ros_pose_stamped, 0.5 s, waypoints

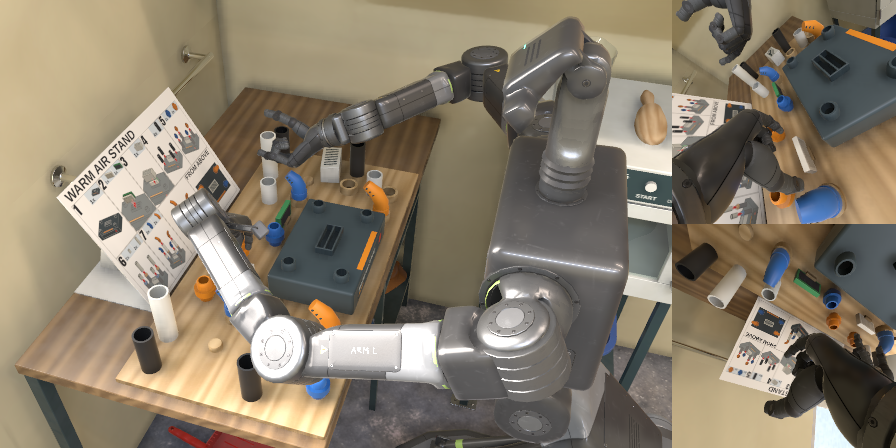R 582 -298 247, 99 -6 15, 16 19 -97, 52, tips 15 1 124, 15 93 125, 6 44 74, -10 40 66, -21 39 60. L 556 -71 99, 0 1 -100, -5 100 1, 53, tips 15 0 125, 15 -93 126, 6 -43 74, -10 -40 66, -22 -39 60. Base. Camera 90 770 1009, 23 -72 -65, -95 -31 0
right_pose: {position: {x: 0.5816, y: -0.2978, z: 0.2473}, orientation: {x: -0.397, y: 0.518, z: -0.496, w: 0.573}}
right_gripper: {position: 0.0518}
right_thumb: {thumb_x: 0.0153, thumb_y: 0.0013, thumb_z: 0.1243}
right_index: {index_x: 0.0154, index_y: 0.0926, index_z: 0.1251}
right_middle: {middle_x: 0.0060, middle_y: 0.0437, middle_z: 0.0745}
right_ring: {ring_x: -0.0097, ring_y: 0.0400, ring_z: 0.0661}
right_little: {little_x: -0.0215, little_y: 0.0392, little_z: 0.0597}
left_pose: {position: {x: 0.5564, y: -0.0711, z: 0.0987}, orientation: {x: -0.025, y: 1.000, z: 0.004, w: 0.002}}
left_gripper: {position: 0.0534}
left_thumb: {thumb_x: 0.0152, thumb_y: 0.0002, thumb_z: 0.1247}
left_index: {index_x: 0.0152, index_y: -0.0932, index_z: 0.1256}
left_middle: {middle_x: 0.0061, middle_y: -0.0432, middle_z: 0.0742}
left_ring: {ring_x: -0.0101, ring_y: -0.0402, ring_z: 0.0661}
left_little: {little_x: -0.0216, little_y: -0.0392, little_z: 0.0599}
base: {forward: 0.0000, left: 0.0000, turn_left: 0.000}

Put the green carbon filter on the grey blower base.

right_pose: {position: {x: 0.5800, y: -0.3029, z: 0.2360}, orientation: {x: -0.235, y: 0.802, z: -0.404, w: 0.371}}
right_gripper: {position: 0.0519}
right_thumb: {thumb_x: 0.0152, thumb_y: 0.0010, thumb_z: 0.1242}
right_index: {index_x: 0.0154, index_y: 0.0927, index_z: 0.1251}
right_middle: {middle_x: 0.0060, middle_y: 0.0438, middle_z: 0.0741}
right_ring: {ring_x: -0.0097, ring_y: 0.0400, ring_z: 0.0660}
right_little: {little_x: -0.0205, little_y: 0.0388, little_z: 0.0598}
left_pose: {position: {x: 0.5551, y: -0.0773, z: 0.0803}, orientation: {x: -0.012, y: 1.000, z: 0.001, w: 0.003}}
left_gripper: {position: 0.0533}
left_index: {index_x: 0.0153, index_y: -0.0934, index_z: 0.1256}
left_middle: {middle_x: 0.0061, middle_y: -0.0432, middle_z: 0.0743}
left_ring: {ring_x: -0.0102, ring_y: -0.0402, ring_z: 0.0661}
left_little: {little_x: -0.0211, little_y: -0.0391, little_z: 0.0598}
base: {forward: -0.0002, left: -0.0001, turn_left: 0.000}
